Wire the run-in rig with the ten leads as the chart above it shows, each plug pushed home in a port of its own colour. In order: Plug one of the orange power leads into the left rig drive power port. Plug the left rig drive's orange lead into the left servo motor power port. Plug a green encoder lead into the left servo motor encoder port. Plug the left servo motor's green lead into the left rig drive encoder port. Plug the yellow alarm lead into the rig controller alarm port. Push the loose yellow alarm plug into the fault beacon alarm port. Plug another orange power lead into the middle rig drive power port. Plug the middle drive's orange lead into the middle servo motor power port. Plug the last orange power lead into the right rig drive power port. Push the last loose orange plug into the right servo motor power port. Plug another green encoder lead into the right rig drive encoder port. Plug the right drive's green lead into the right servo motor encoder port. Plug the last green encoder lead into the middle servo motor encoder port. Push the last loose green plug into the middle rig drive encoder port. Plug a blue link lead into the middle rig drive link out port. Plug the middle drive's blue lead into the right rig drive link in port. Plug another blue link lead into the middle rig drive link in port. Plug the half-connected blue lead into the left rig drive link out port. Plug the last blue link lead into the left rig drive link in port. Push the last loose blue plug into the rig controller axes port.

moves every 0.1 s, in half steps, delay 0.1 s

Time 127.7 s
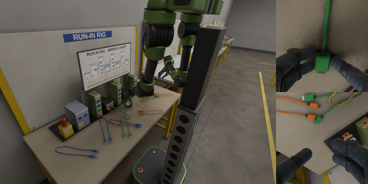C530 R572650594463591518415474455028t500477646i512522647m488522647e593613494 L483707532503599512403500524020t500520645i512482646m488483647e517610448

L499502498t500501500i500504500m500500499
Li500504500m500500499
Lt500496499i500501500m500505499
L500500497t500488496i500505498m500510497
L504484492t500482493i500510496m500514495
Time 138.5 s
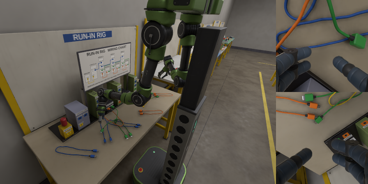C530 R571649594463591518415474455028t500477646i512522647m488522647e593613494 L435692463485599508516511402031t500525646i512476647m488476647e510613430

L548478574523400500500
L551478572524402499500
L558478561523402498500
L567482547525402494500
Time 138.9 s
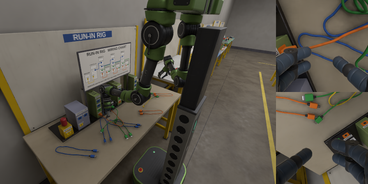C530 R571650594463591518415474455028t500477646i512522647m488522647e593613494 L442689475479597510563522425031t500525646i512476647m488476647e510613431

L574486515524402489500
L572488483525402487500
L561484452522402483500
L545474437520402480500
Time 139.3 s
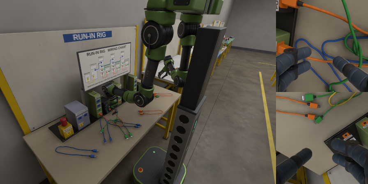C530 R571650595463591518415474455028t500477646i512522647m488522647e593613494 L452686478477597510592525470031t500525646i512476647m488476647e518614425

L523458433518402477500
L502446439515402474500
L485436446511404472500
L474432452507404470500
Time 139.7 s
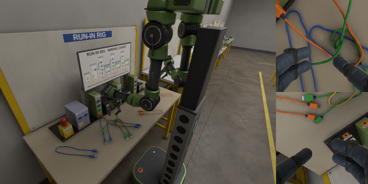C530 R571649594463591518415474455028t500477646i512522647m488522647e593613494 L456680468484598509596513523031t500525646i512476647m488476647e525615420

L468430454503404468500
L465430456501404467500
L465430456498404467500
L466430458495404469500
